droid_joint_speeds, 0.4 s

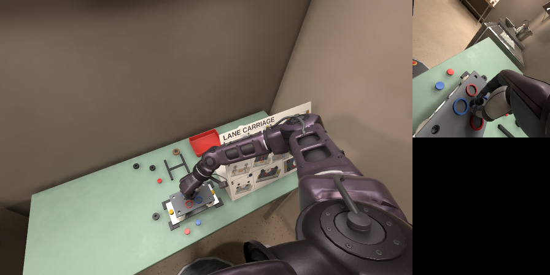R joints 58 46 -105 94 100 -29 -62, 376 -99 87, 1 0 -100, -4 100 0, 6, tips 13 26 104, 13 51 105, 6 38 53, -8 35 47, -18 35 43. Torso joints 864. Base. Camera 119 -36 759, 56 -27 -78, -44 -90 0

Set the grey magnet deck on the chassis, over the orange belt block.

[-0.05, -0.03, 0.03, -0.08, 0.05, -0.01, -0.11, 1.00, 0.000, 0.000, 0.000, 0.000, 0.000, 0.000, 0.000, 0.000, 0.000, 0.000, 0.000, 0.000, 0.000, 0.000, 0.000, 0.000, 0.000, 0.000, 0.000]
